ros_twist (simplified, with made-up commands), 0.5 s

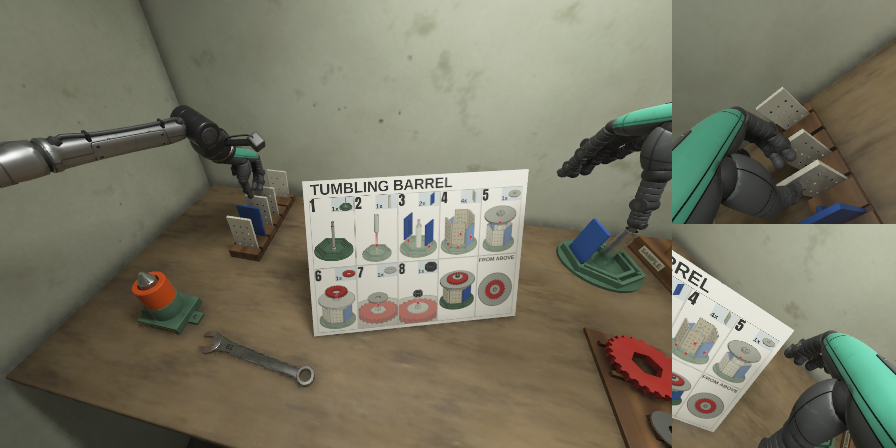R 409 -356 306, 0 0 -100, 100 0 0, 96, tips 15 -12 123, 21 106 124, 4 106 125, -13 107 122, -28 104 102. L 670 209 140, 0 0 -100, -98 21 0, 21, tips 15 -29 125, 23 -65 126, 7 -65 125, -10 -40 66, -21 -39 60. Base. Head 0 36. Camera 125 0 495, 76 0 -66, 0 -100 0

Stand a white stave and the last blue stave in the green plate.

right_twist: {linear: {x: 0.000, y: 0.000, z: 0.000}, angular: {x: 0.00, y: 0.00, z: 0.00}}
right_gripper: {position: 0.096}
right_thumb: {thumb_x: 0.000, thumb_y: 0.000, thumb_z: 0.000}
right_index: {index_x: 0.000, index_y: 0.000, index_z: 0.000}
right_middle: {middle_x: 0.000, middle_y: 0.000, middle_z: 0.000}
right_ring: {ring_x: 0.000, ring_y: 0.000, ring_z: 0.000}
right_little: {little_x: 0.000, little_y: 0.000, little_z: 0.000}
left_twist: {linear: {x: 0.002, y: -0.002, z: -0.053}, angular: {x: 0.00, y: 0.00, z: 0.00}}
left_gripper: {position: 0.021}
left_thumb: {thumb_x: 0.000, thumb_y: 0.000, thumb_z: 0.000}
left_index: {index_x: 0.000, index_y: 0.000, index_z: 0.000}
left_middle: {middle_x: 0.000, middle_y: 0.000, middle_z: 0.000}
left_ring: {ring_x: 0.000, ring_y: 0.000, ring_z: 0.000}
left_little: {little_x: 0.000, little_y: 0.000, little_z: 0.000}
cmd_vel: {linear: {x: 0.000, y: 0.000}, angular: {z: 0.000}}
head: {pan: 0.00, tilt: 0.00}
